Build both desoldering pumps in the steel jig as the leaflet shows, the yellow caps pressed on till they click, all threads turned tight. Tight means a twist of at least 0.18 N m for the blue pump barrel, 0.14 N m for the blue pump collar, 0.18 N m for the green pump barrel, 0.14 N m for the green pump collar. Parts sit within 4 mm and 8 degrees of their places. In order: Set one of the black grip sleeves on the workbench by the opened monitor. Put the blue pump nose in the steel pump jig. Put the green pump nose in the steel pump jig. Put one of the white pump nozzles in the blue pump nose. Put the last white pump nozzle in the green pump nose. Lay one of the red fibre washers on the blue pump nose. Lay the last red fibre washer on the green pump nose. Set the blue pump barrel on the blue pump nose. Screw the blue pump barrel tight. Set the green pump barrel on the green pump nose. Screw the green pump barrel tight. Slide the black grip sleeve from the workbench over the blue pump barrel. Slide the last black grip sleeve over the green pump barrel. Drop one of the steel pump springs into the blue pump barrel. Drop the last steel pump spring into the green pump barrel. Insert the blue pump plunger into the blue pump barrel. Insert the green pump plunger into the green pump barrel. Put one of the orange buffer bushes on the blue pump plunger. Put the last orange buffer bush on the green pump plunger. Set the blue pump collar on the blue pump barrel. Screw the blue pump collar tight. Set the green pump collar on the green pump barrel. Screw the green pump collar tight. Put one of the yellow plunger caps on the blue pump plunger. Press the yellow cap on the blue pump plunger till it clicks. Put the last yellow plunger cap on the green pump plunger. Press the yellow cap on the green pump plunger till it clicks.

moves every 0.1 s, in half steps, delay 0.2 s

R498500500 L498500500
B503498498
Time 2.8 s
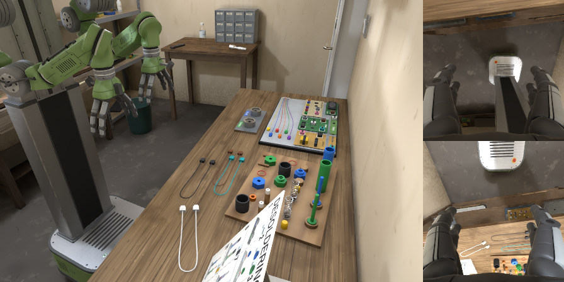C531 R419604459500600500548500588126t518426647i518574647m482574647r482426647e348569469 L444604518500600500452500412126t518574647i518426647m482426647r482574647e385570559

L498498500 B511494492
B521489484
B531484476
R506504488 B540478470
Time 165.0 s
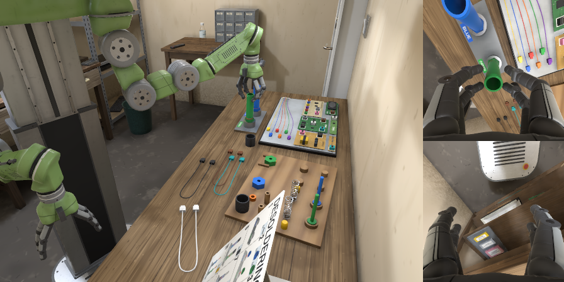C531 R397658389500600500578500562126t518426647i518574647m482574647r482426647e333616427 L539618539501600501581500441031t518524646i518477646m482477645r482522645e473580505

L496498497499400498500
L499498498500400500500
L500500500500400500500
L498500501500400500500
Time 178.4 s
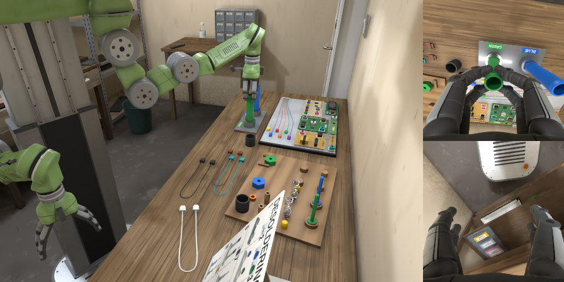C531 R396658388500600500578500562126t518426647i518574647m482574647r482426647e333617427 L539620538500600500546500589002t519509644i518491645m482491645r482510645e472575505

L497498499502608499500e500498500
L497498499502608499500e500500500
L497498499500610500500e503502501
L498498501500610500500e503502501
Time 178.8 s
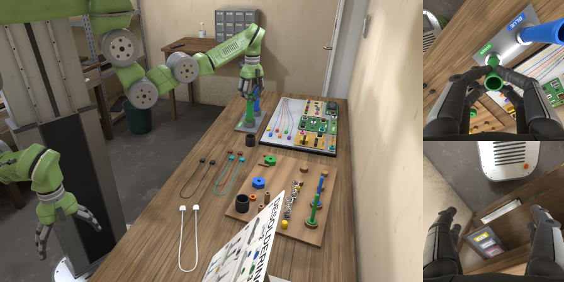C531 R396658388500600500578500562126t518426647i518574647m482574647r482426647e333617427 L539620538500600500596500528002t519509644i518491645m482491645r482510645e472575505

L498498501500608500500e500500500
L497498499500608500500e500500500
L497498499500608500500e500502500
Re499494498 L497498499500602500500
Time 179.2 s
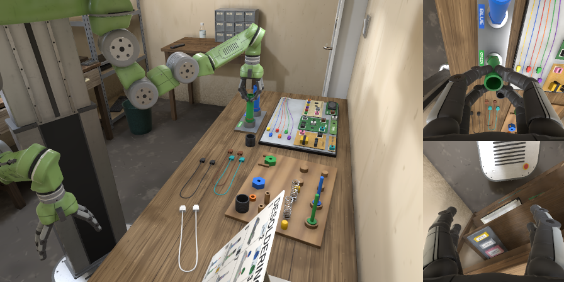C531 R396658388500600500578500562126t518426647i518574647m482574647r482426647e333617427 L539620538499600500586500450002t519509644i518491645m482491645r482510645e472575505

L497498499499590498500e497498499
L497498499499562498500
L497498499500528500500e501506502
hold
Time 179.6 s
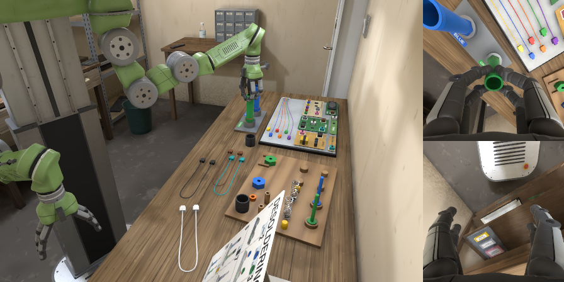C531 R396658388500600500578500562126t518426647i518574647m482574647r482426647e333617427 L539620538500600500540500408002t519509644i518491645m482491645r482510645e472575505

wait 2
Lt499491496i500516492m500515492r500484492
Lt499503500i500502498m500502498r500497498
Lt499516502i500486501m500486501r500514501
Lt499519502i500481502m500480502r500519502
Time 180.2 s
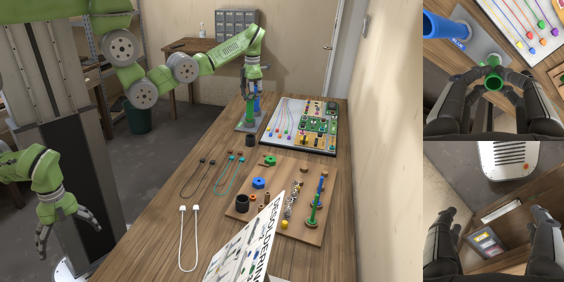C531 R396658388500600500578500562126t518426647i518574647m482574647r482426647e333617427 L539620538500600500537500407002t519509645i518491645m482491645r482510645e472575505

Lt500519501i500479502m500479502r500520501
Lt500508500i500488501m500487501r500511501
Lt500502500i500496500m500496500r500504500
hold
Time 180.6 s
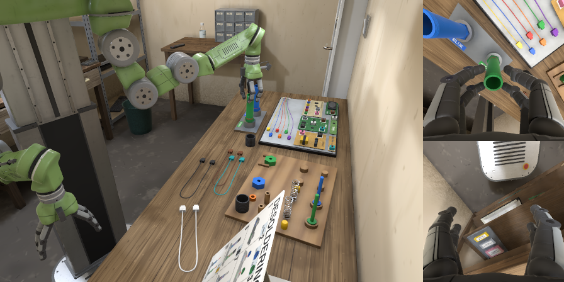C531 R396658388500600500578500562126t518426647i518574647m482574647r482426647e333617427 L539619538500600500537500407042t518530646i518472647m482472646r482528646e472575505

Li500501500r500499500
Lm500501500
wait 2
L497498499500470500500t500495500i500505500m500505500r500495500
L497496499500436500500t500490500i500510500m500510500
L498496501502412499500t500495500i500505500m500505500r500495500
